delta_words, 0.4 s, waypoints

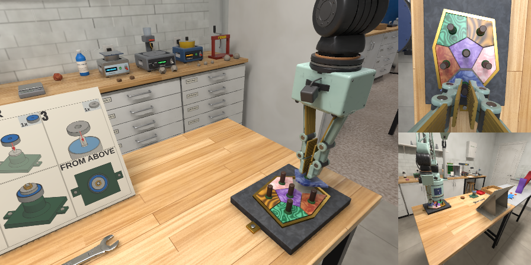R 259 357 464, 0 100 -1, -47 0 88, 11. Camera 446, -2 48 88, 100 3 0

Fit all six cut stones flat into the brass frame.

R left 1 down 2 tipaway 0 close 11
